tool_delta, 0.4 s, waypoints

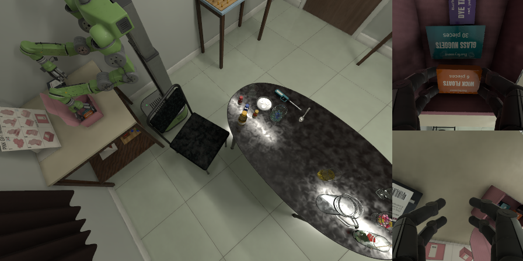R -1180 929 826, 9 97 -22, 93 -17 -34, 39, tips 18 -27 146, 18 28 147, -18 28 146, -18 -28 147. L -977 1037 554, 9 99 -11, 78 0 62, 69, tips 19 45 147, 18 -40 147, -18 -41 147, -18 44 147. Base. Camera 1092, -12 93 34, 99 13 0

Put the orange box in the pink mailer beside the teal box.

R505506495495486541500i500500500m500500500r500500501 L505500530501500500485t500498500i500506500m500506499r500491500 B500500500
